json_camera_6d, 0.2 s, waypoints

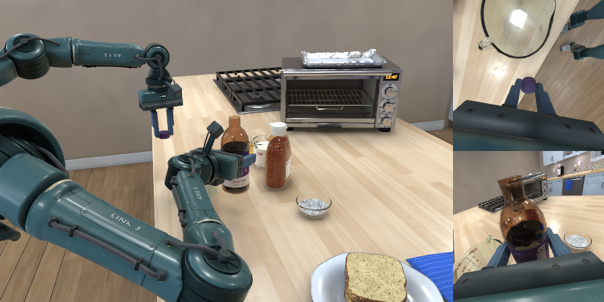R 26 11 908, 52 -16 84, 85 17 -50, 66. L -176 -54 1080, 3 93 38, -91 18 -38, 29. Camera 527, -4 -92 -39
{"right": {"position": [0.026, 0.011, 0.908], "rotation": [0.059, -0.972, -0.227, 0.851, 0.168, -0.497], "gripper": 0.066}, "left": {"position": [-0.176, -0.054, 1.080], "rotation": [0.417, 0.334, -0.845, -0.909, 0.181, -0.376], "gripper": 0.029}}

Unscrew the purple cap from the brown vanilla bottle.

{"right": {"position": [0.039, 0.007, 0.923], "rotation": [0.064, -0.970, -0.235, 0.827, 0.183, -0.532], "gripper": 0.056}, "left": {"position": [-0.179, -0.024, 1.116], "rotation": [0.411, 0.336, -0.847, -0.911, 0.181, -0.370], "gripper": 0.000}}
